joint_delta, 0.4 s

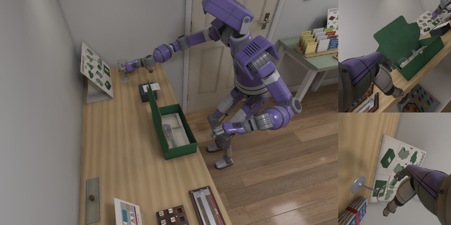R joints 79 40 -63 68 -9 -49 9, 715 -402 934, 39 -84 -38, 91 42 0, 96, tips 15 -8 124, 24 102 125, 6 102 125, -10 41 66. L joints -14 31 53 123 88 -59 -40, 336 411 944, 39 -13 -91, -86 28 -42, 65, tips 15 -7 124, 21 -87 125, 4 -87 126, -13 -88 122. Torso joints 447. Base. Camera 760 1001 1820, -18 -68 -71, -96 28 -2

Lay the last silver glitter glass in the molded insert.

R513480506386490594505487t500512502i500495501m500494500r500500498 L500500500500500500500499t500500500m500500500r500500500 B500500500
